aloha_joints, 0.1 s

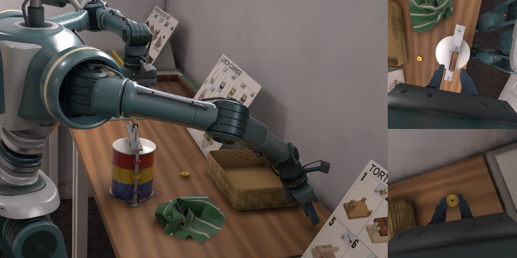R joints 83 44 -118 64 -111 39 -118, 631 -412 887, 47 -20 -86, -38 -93 0, 27. L joints 98 19 -87 119 99 -88 -14, 312 4 1102, -1 -4 -100, -92 40 -1, 38. Torso joints 483. Base. Camera -531 -1379 1668, 57 74 -35, 81 -58 8
[1.716, 0.336, -1.526, 2.075, 1.736, -1.542, -0.236, 0.35, 1.448, 0.767, -2.057, 1.110, -1.935, 0.679, -2.065, 0.24, 0.483, 0.000, 0.000, 0.000]

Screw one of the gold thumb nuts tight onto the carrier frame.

[1.611, 0.594, -1.440, 2.123, 1.787, -1.450, -0.441, 0.35, 1.487, 0.877, -2.092, 1.381, -2.133, 0.738, -1.837, 0.13, 0.483, 0.000, 0.000, 0.000]
